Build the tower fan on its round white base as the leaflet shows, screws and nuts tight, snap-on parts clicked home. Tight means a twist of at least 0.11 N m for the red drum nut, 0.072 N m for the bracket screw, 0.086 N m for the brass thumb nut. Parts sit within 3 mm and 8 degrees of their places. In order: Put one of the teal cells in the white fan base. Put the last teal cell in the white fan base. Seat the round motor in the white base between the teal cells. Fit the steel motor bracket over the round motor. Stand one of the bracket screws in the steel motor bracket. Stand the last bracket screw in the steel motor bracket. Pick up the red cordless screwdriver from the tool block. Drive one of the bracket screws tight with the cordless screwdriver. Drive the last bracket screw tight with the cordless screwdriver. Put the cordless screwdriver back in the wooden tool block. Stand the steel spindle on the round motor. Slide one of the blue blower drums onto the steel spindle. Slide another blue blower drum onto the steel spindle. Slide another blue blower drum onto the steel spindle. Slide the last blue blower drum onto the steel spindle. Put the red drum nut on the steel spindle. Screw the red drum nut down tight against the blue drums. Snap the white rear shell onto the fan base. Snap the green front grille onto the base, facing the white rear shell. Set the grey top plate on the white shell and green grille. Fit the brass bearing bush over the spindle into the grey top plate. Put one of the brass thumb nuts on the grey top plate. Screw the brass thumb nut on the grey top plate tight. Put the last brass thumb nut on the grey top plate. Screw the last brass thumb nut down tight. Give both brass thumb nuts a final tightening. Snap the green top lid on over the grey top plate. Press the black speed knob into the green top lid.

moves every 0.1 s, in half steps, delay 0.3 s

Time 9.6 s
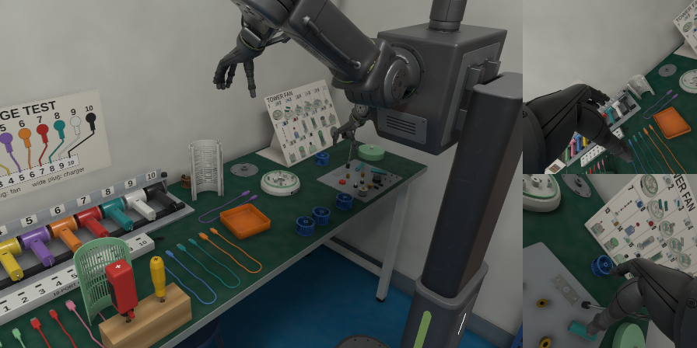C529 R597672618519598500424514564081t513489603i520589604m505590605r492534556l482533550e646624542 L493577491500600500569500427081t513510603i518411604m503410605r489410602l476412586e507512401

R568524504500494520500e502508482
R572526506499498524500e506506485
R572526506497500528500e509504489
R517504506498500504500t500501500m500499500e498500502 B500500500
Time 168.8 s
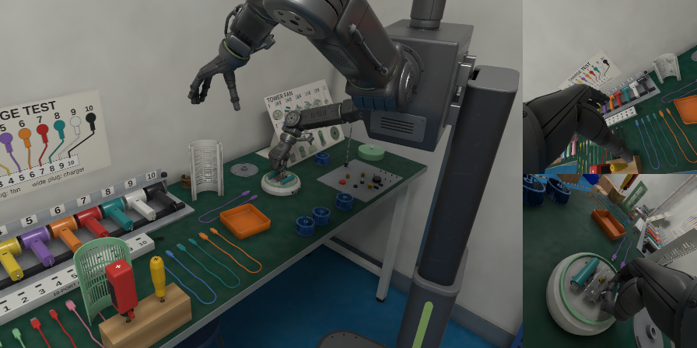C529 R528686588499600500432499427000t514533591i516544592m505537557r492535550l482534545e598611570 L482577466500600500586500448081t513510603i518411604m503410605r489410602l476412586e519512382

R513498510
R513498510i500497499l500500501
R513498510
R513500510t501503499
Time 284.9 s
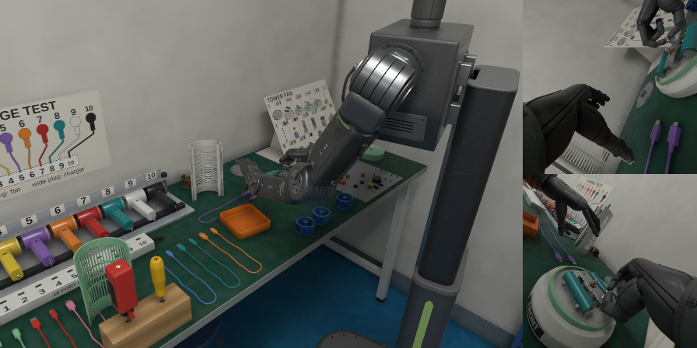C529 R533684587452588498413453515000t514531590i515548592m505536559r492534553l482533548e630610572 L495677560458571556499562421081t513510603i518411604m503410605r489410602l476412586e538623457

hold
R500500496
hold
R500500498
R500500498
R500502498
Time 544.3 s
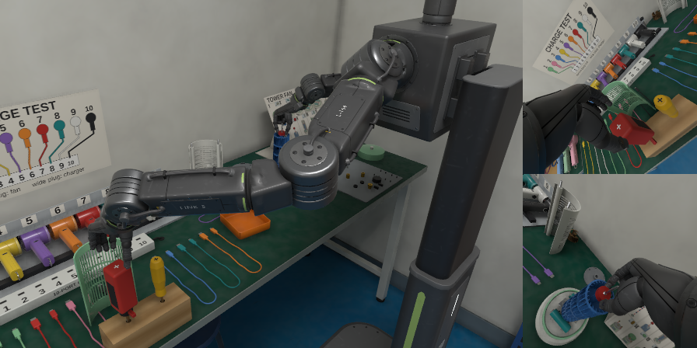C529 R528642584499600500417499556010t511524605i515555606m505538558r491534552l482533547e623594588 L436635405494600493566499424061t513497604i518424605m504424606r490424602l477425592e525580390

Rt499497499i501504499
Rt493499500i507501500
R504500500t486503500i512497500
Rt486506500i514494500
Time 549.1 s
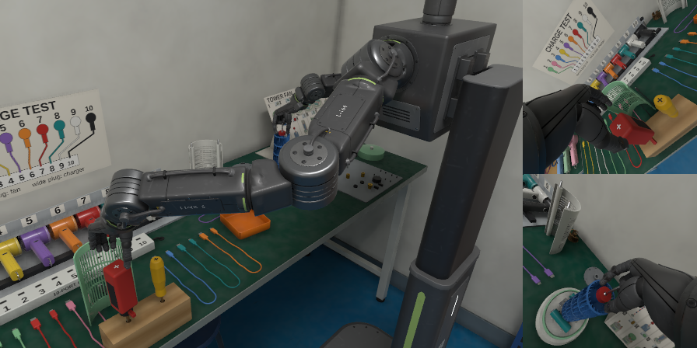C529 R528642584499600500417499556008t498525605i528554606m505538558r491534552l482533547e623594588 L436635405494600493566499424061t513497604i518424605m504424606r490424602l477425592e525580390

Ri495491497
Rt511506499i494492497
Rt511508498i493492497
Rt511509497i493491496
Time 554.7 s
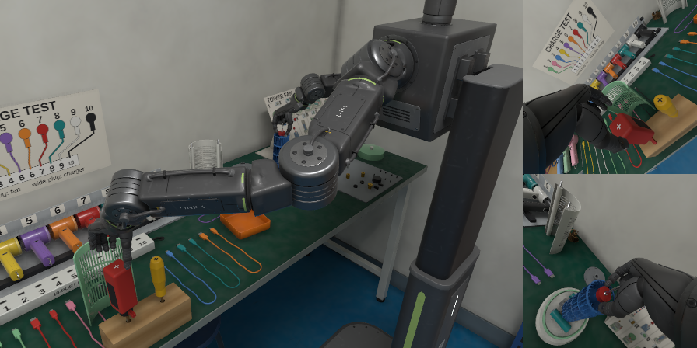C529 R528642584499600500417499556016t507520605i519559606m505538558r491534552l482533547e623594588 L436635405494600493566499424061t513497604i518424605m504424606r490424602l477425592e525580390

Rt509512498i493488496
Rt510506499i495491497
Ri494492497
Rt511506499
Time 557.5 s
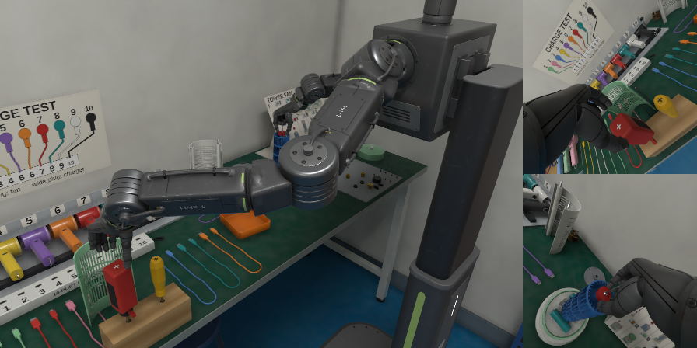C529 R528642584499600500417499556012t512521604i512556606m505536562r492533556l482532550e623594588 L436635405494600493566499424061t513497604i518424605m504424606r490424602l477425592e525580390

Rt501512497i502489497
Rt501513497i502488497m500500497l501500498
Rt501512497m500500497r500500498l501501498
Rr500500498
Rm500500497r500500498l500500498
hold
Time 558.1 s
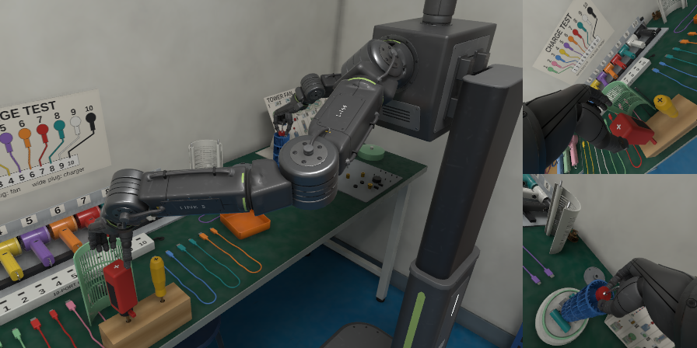C529 R528642584499600500417499556010t513522604i513554605m505536559r492533553l482533548e623594588 L436635405494600493566499424061t513497604i518424605m504424606r490424602l477425592e525580390

Rm500500498r500500498l500500498
hold
Rm500501498r500500498l500501498
hold
hold
Rr500501499l500501499
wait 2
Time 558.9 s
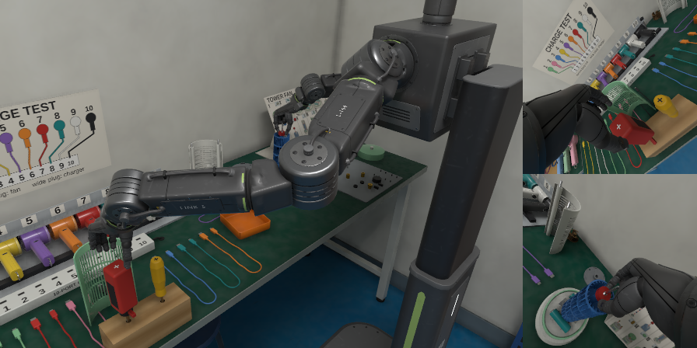C529 R528642584499600500417499556011t513522604i513554606m505537553r492533548l482534543e623594588 L436635405494600493566499424061t513497604i518424605m504424606r490424602l477425592e525580390

hold
Rr500501499
hold
hold
hold
Rr499501500
hold
R504498498
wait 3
Rt501509498i501492498m500500501r500500501l500500501
Rt500497500i500503500m500500502
Rt499495500i501505500r500499502l500499502
Rt494496500i505503500m500500502
Rt489501500i510499500m500500502r500500502
Rt487505500i513495500l501500501
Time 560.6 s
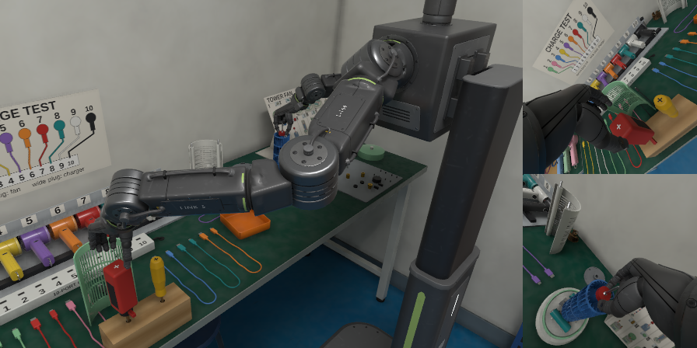C529 R528642584499600500417499556013t513521604i513556606m505537554r491536548l481535544e623594588 L436635405494600493566499424061t513497604i518424605m504424606r490424602l477425592e525580390

Rt490508500i509493500m500500502
Rt498509500i503492499r500500501l501500501
Rt506511500i496489498
Rt510513498i492487496r500499501l500500501
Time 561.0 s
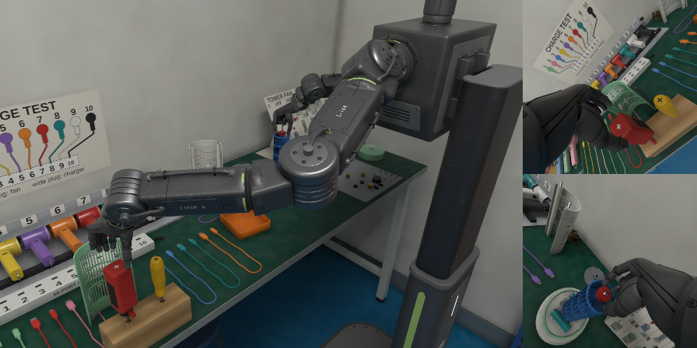C529 R528642584499600500417499556012t500522604i525555606m505537557r491535550l482534545e623594588 L436635405494600493566499424061t513497604i518424605m504424606r490424602l477425592e525580390

Rt511507499i493489497m500500501
Ri494490497
Rt511507499i495490496
R504500500t511508498i494490495
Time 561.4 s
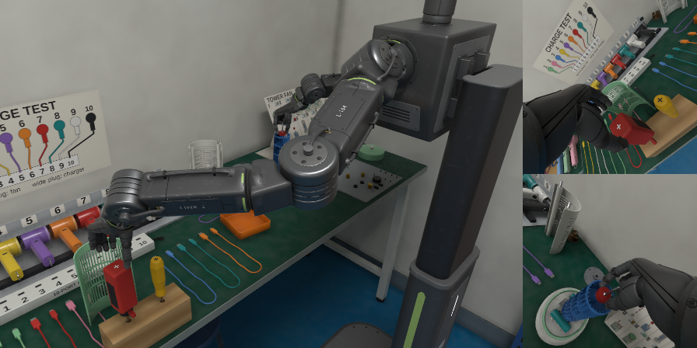C529 R528642584499600500417499556002t500529604i524550606m505537558r491535551l482534546e623594588 L436635405494600493566499424061t513497604i518424605m504424606r490424602l477425592e525580390

Rt512508497i494490495r500500501
Rt513508497i494489495
Rt514509497i495489496
Ri496488496
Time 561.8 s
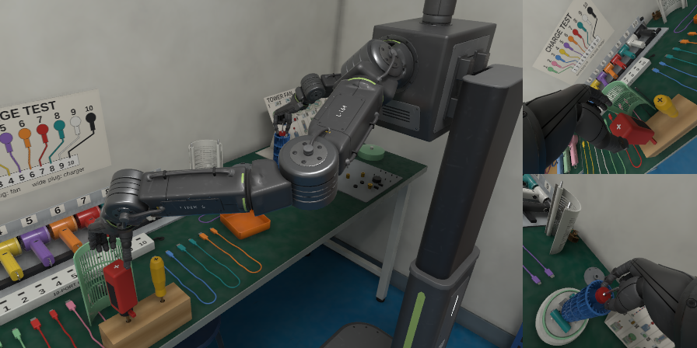C529 R528642584499600500417499556004t502528604i521552606m505537559r491534552l482534546e623594588 L436635405494600493566499424061t513497604i518424605m504424606r490424602l477425592e525580390

Rt511511497
Rt505496500i497502500
Rt502492501i498508501
Rt502491501i498509501
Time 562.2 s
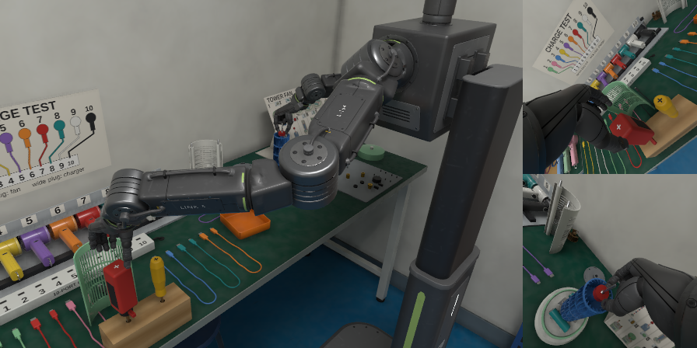C529 R529642585499600500417499556004t510527603i515551605m505537559r491534552l482534547e623594588 L436635405494600493565499424061t513497604i518424605m504424606r490424602l477425592e525580390

Rt498495500i502504500
Rt491499500i508500500
Rt486504500i513496500
Rt487507500i513493500
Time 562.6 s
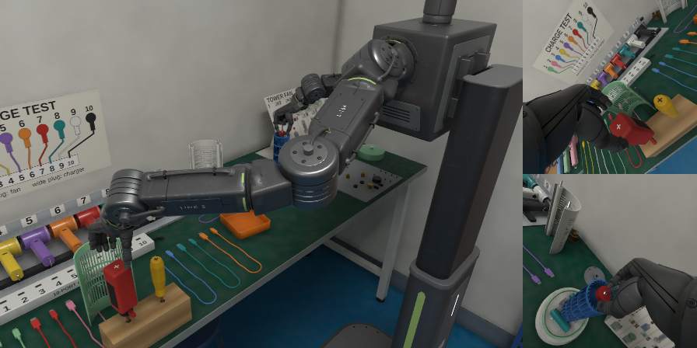C529 R528642584499600500417499556016t513520604i512558606m505537559r491534552l482534547e623594588 L436635405494600493566499424061t513497604i518424605m504424606r490424602l477425592e525580390

Rt494508500i507492499
Rt503510499i499490498
Rt509512499i493488497
Rt510512498i492487496
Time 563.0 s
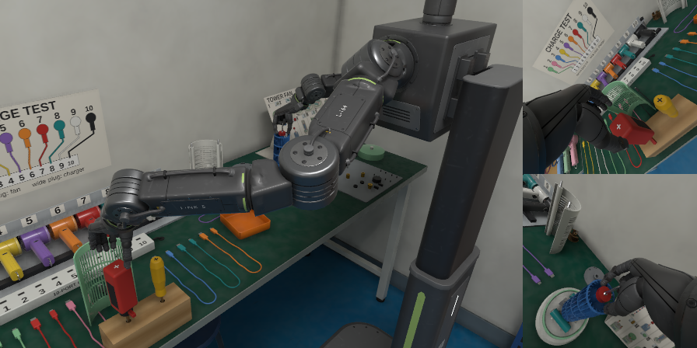C529 R528642584499600500417499556010t499523604i527554606m505537559r491534552l482534547e623594588 L436635405494600493566499424061t513497604i518424605m504424606r490424602l477425592e525580390

Rt510507500i493490497
Rt511507499
Rt512507499i494490496
Rt512508497i494490495
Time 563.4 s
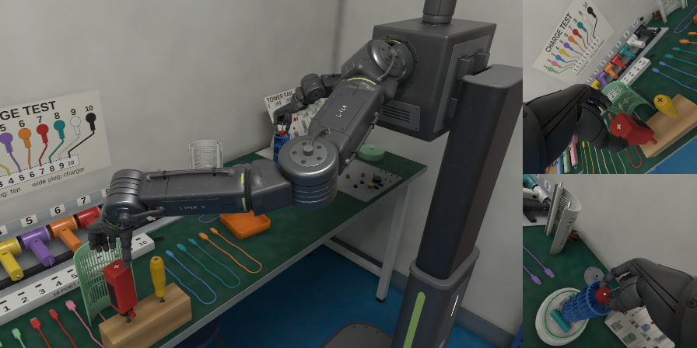C529 R528642584499600500417499556002t501529604i525549606m505537559r491534552l482534547e623594588 L436635405494600493566499424061t513497604i518424605m504424606r490424602l477425592e525580390

Rt512509497i494489495
Ri494489495
Rt512510497
Rt510510497i497489497
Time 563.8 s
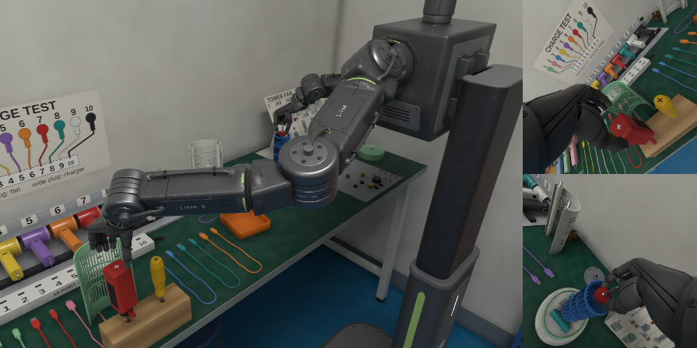C529 R528642584499600500417499556005t504527604i521552606m505537559r491534552l482534547e623594588 L436635405494600493566499424061t513497604i518424605m504424606r490424602l477425592e525580390

hold
Rt502492501i498507501
Rt500487501i498512501
Rt499487501i500512501
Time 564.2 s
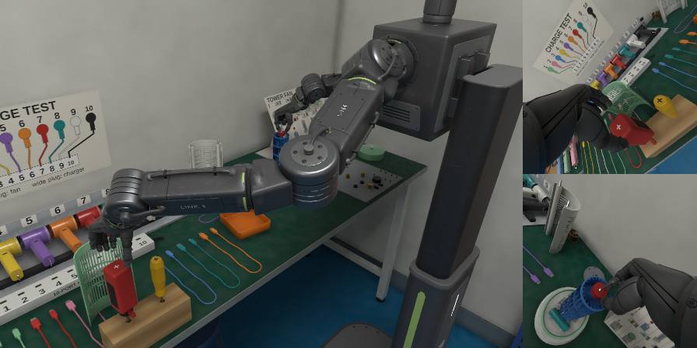C529 R529642585499600500417499556001t512530603i513548604m505537559r491534552l482534547e623594588 L436635405494600493566499424061t513497604i518424605m504424606r490424602l477425592e525580390

Rt494495500i505504500
Rt488502500i511498500
Rt486506500i514494500
Rt490508500i509493500
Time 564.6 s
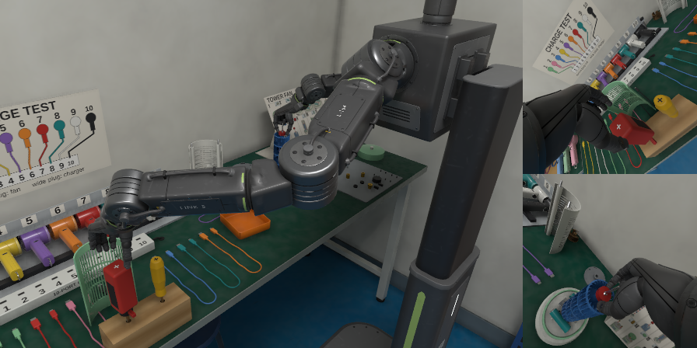C529 R528642584499600500417499556016t513519604i513558605m505537559r491534552l482534547e623594588 L436635405494600493566499424061t513497604i518424605m504424606r490424602l477425592e525580390

Rt499509500i502491499
Rt507512500i495488498
Rt510513498i492487496
Rt511507500i494490497
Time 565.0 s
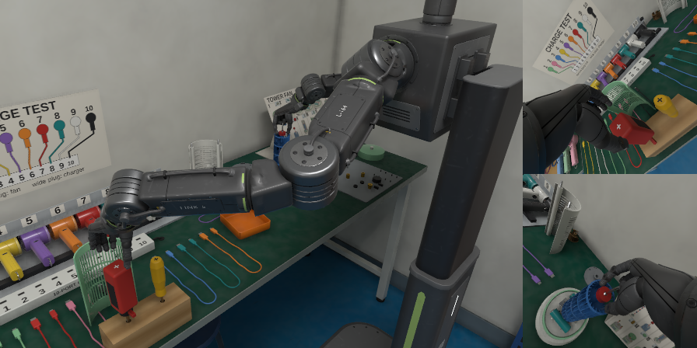C529 R528642584499600500417499556008t498525604i527552606m505537559r491534552l482534547e623594588 L436635405494600493566499424061t513497604i518424605m504424606r490424602l477425592e525580390

Rt511507499i494491496
hold
Rt512508498i494490496
Rt512508497i493490495
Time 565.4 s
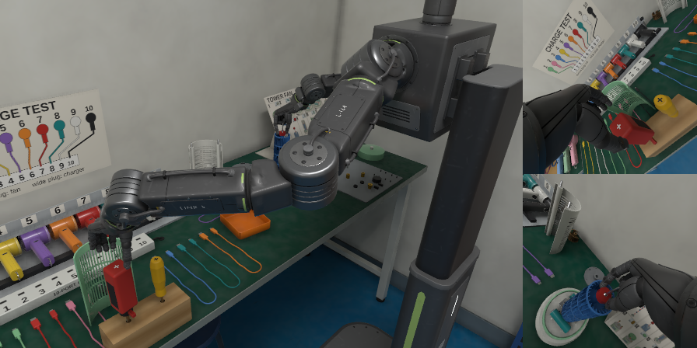C529 R528642584499600500417499556002t501529604i525549606m505537559r491534552l482534547e623594588 L436635405494600493566499424061t513497604i518424605m504424606r490424602l477425592e525580390

Rt512509497
Ri495489496
Rt511510497i497489497
hold
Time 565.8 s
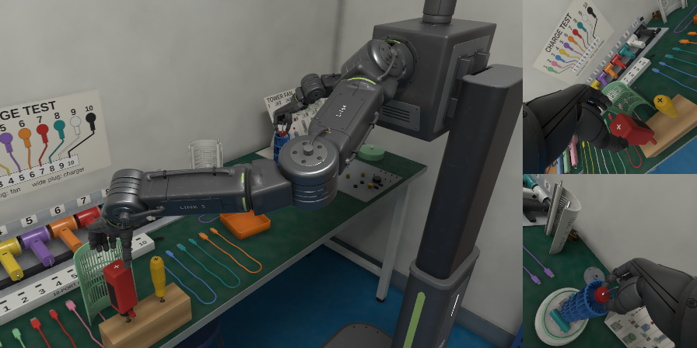C529 R528642584499600500417499556005t504527604i521551606m505537559r491534552l482534547e623594588 L436635405494600493566499424061t513497604i518424605m504424606r490424602l477425592e525580390

Rt504494500i497504500
Rt501490501i499509501
Rt500490501i499509501
Rt497495500i504504500
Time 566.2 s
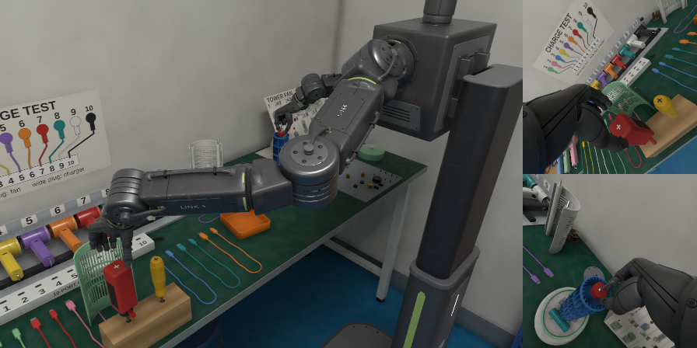C529 R529642585499600500417499556002t512529603i515549605m505537559r491534552l482534547e623594588 L436635405494600493566499424061t513497604i518424605m504424606r490424602l477425592e525580390

Rt491500500i509500500
Rt487505500i512495500
Rt489507500i511494500
Rt496508500i504492499
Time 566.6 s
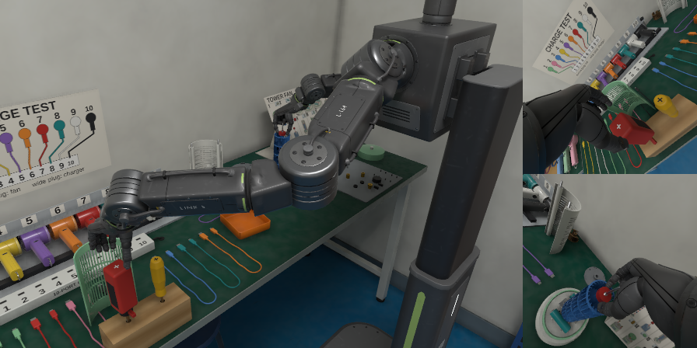C529 R528642584499600500417499556017t510519604i516558606m505537559r491534552l482534547e623594588 L436635405494600493566499424061t513497604i518424605m504424606r490424602l477425592e525580390

Rt504511500i497490498
Rt510513499i493487497
Rt511508499i493490497
Rt511507499
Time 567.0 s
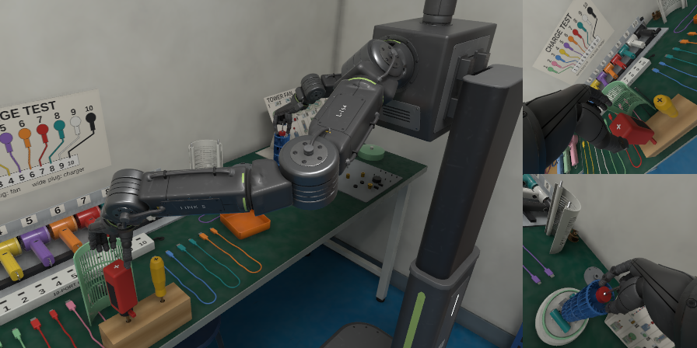C529 R528642584499600500417499556005t498526604i527551605m505537559r491534552l482534547e623594588 L436635405494600493566499424061t513497604i518424605m504424606r490424602l477425592e525580390

hold
hold
hold
Rt510508498i495490496
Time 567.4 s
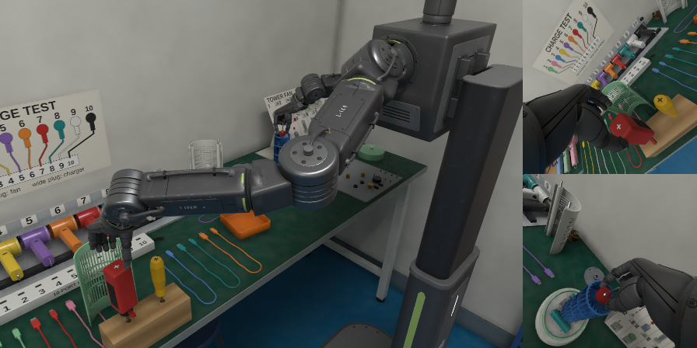C529 R528642584499600500417499556003t501528604i524550606m505537559r491534552l482534547e623594588 L436635405494600493566499424061t513497604i518424605m504424606r490424602l477425592e525580390

Rt510508498
hold
Ri496490496
Rt501498500i500501500
Rt499496500i501503500
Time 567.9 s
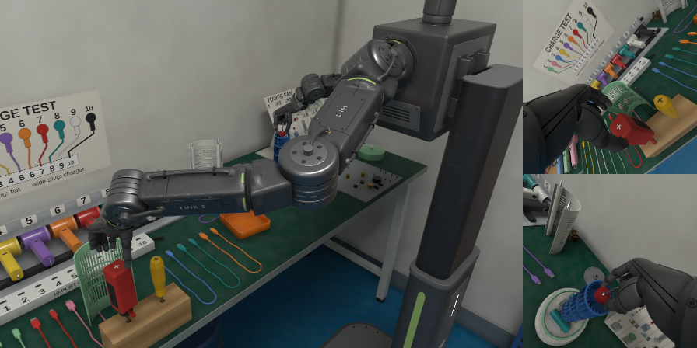C529 R528642584499600500417499556005t503527604i522551606m505537559r491534552l482534547e623594588 L436635405494600493566499424061t513497604i518424605m504424606r490424602l477425592e525580390

Rt499495500i503504499
Rt498497500
Rt497499500i504500500
Rt495502500i504498500
Rt495503500i504496500
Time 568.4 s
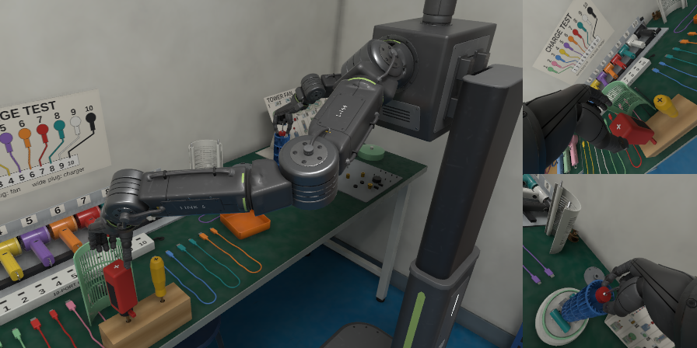C529 R528642584499600500417499556011t503523604i523555605m505537559r491534552l482534547e623594588 L436635405494600493566499424061t513497604i518424605m504424606r490424602l477425592e525580390

Rt498505500i501496500
Rt504508500i497493499
Rt509511499i493489497
Rt511512498i493487496
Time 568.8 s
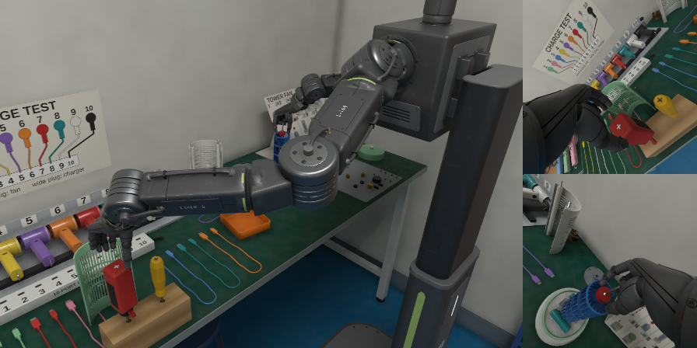C529 R528642584499600500417499556009t497524604i528553605m505537559r491534552l482534547e623594588 L436635405494600493566499424061t513497604i518424605m504424606r490424602l477425592e525580390

Rt511507500i494490497
hold
hold
Rt510507499
Ri496490496
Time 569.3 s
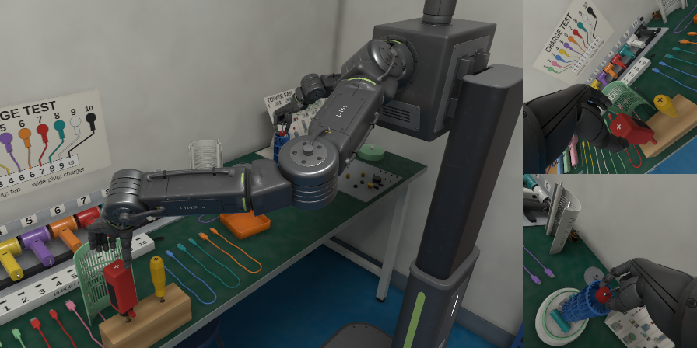C529 R528642584499600500417499556002t501529604i525549606m505537559r491534552l482534547e623594588 L436635405494600493566499424061t513497604i518424605m504424606r490424602l477425592e525580390

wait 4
Rt506508499i496491497
Rt500502500i499498499
Rt496496500i502503500
Rt498495500i501504500
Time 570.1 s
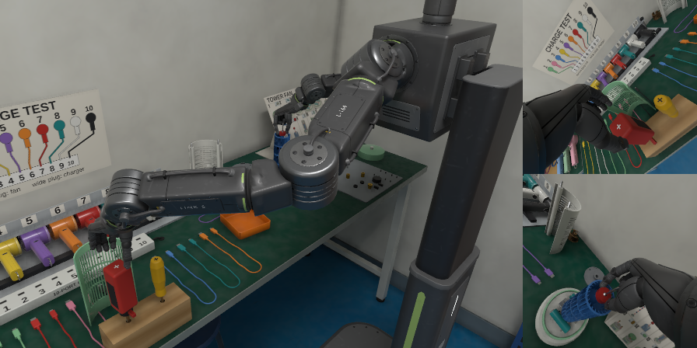C529 R528642584499600500417499556003t501528604i525550606m505537559r491534552l482534547e623594588 L436635405494600493566499424061t513497604i518424605m504424606r490424602l477425592e525580390

Rt503493500i498506500
Rt509493500i492506500
Rt512494500i489505500
Rt499500500i501500500
Rt500501500i499501500m500500502r500500501
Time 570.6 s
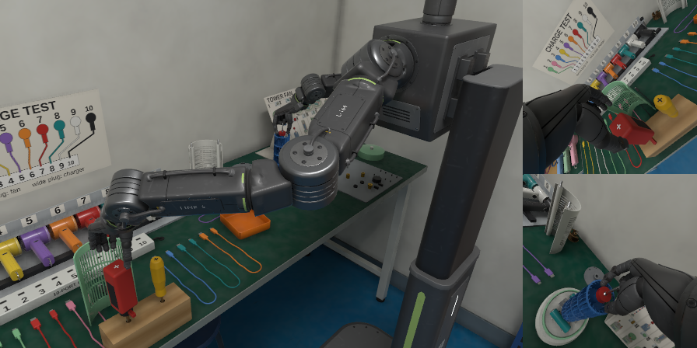C529 R528642584499600500417499556011t501523604i524555605m505537559r491534552l482534547e623594588 L436635405494600493566499424061t513497604i518424605m504424606r490424602l477425592e525580390

Rt505500500i496502500m500499504r500499503l500500501
hold
Rt505507500i495498500r500500502l501499503
Rt502505500i498496500
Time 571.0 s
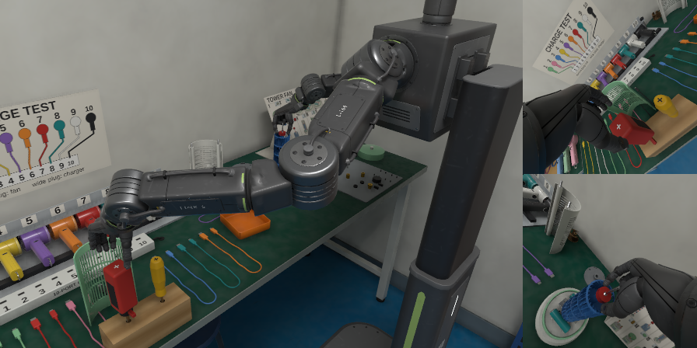C529 R528642584499600500417499556015t506520604i519558606m505537560r491534553l482534547e623594588 L436635405494600493566499424061t513497604i518424605m504424606r490424602l477425592e525580390

Rt501502500i499495500
Rt500498500i500494500
Rt501510497i501490497m500500499r500500499
Rt502520494i502484494m500500497r500500497l500500498
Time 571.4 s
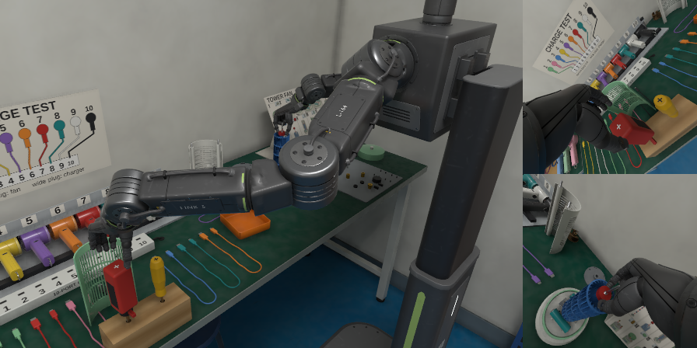C529 R528642584499600500417499556012t512522605i513557606m505536563r491534556l482533549e623594588 L436635405494600493566499424061t513497604i518424605m504424606r490424602l477425592e525580390

Rt502522493i502485494
Ri503484495m500500497
Rt503519494m500500497r500500498l501500498
Ri503484494r500500498
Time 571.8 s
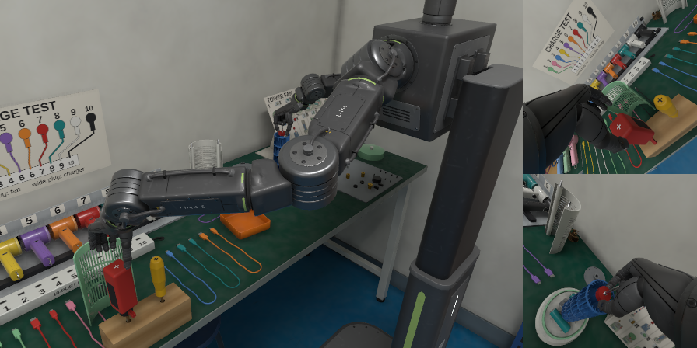C529 R528642584499600500417499556010t512523604i513554605m506536561r492534554l482533549e623594588 L436635405494600493566499424061t513497604i518424605m504424606r490424602l477425592e525580390

Ri502483494m500500497r500500498l501500498
hold
Rt502519494i502483494m500500497r500500498l500500498
hold
hold
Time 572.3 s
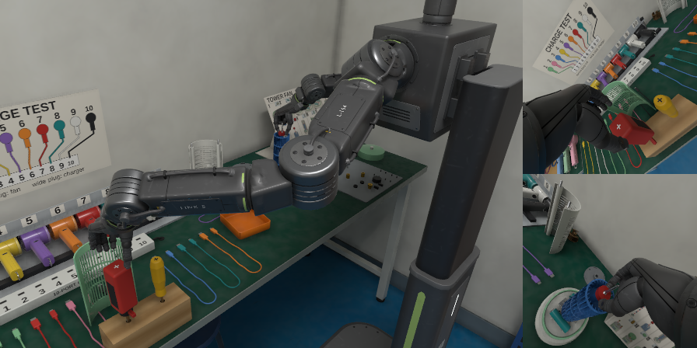C529 R528642584499600500417499556009t512524604i513554605m506537556r492534551l483533546e623594588 L436635405494600493566499424061t513497604i518424605m504424606r490424602l477425592e525580390

Rt503519494m500501498r500501498l500501499
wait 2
R502498498500504500500
R502498498502510500500
R502498498500512500500
R502498500500514500500
R504498500500516500500t504521493i503481493r500501499l500501499
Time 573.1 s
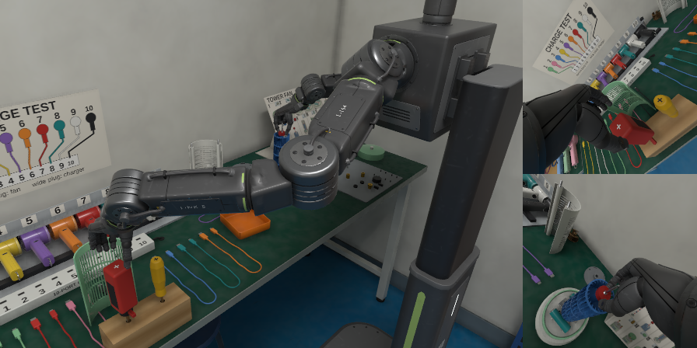C529 R528642584499600500417499556010t512524604i513554605m506538553r492534548l482534543e623594588 L436635405494600493566499424061t513497604i518424605m504424606r490424602l477425592e525580390

R504498500500516500500
R504498498500516500500
R502498498500516500500t505523492i503479492r499501499e488500497
R502498498500516500500t506526490i503476490
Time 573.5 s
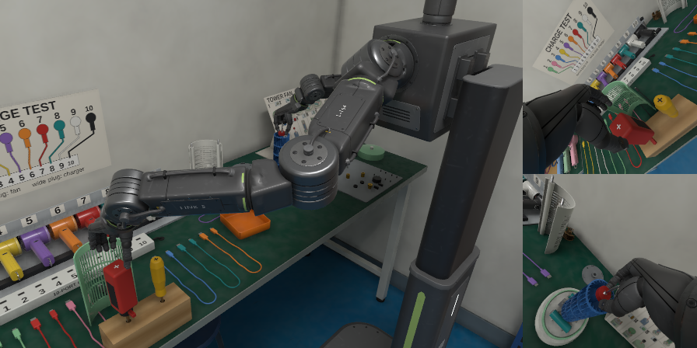C529 R528642584499600501422499562009t511524604i513554605m506538553r492535548l482534543e622595587 L436635405494600493566499424061t513497604i518424605m504424606r490424602l477425592e525580390

R502498500500516500500t507528488i503474488
R502498498500516500500t507531486i502471485
R502498500502516500500t509534483i505468483
R502498500502516500500t510536482i507467482
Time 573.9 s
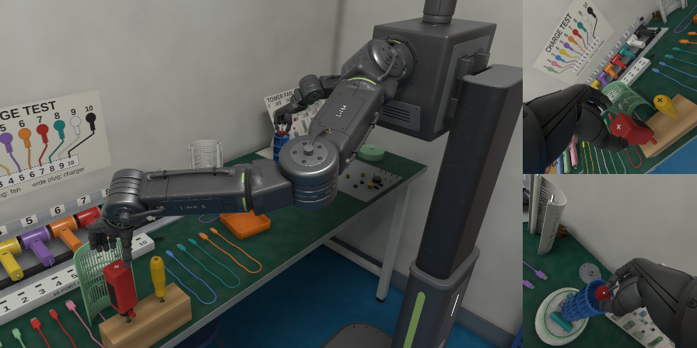C529 R528642584499600501428499569009t511525604i516554606m506538553r491536547l482535542e620596587 L436635405494600493566499424061t513497604i518424605m504424606r490424602l477425592e525580390

R504498500500516500500t511536481
R504498500500516500500e486498498
R502498498500516500500t512537480i507467481e484490502
R500498496500514500500t506521488i504481488e479476510
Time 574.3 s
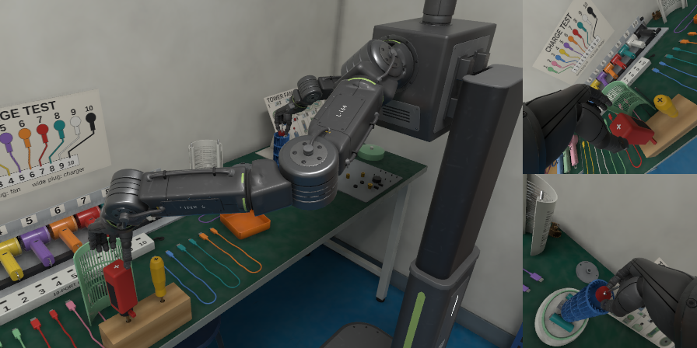C529 R528642584499600501434499575008t508525604i513554605m506538553r491536547l482535542e619596586 L436635405494600493566499424061t513497604i518424605m504424606r490424602l477425592e525580390

R500498496500514500500t507521488i504481488e476462515
R502498496500514500500t504491506i497515506m500499510r501498509l501498508e474452519
Rt504489508
R504498498500506500500t505491506r500499507
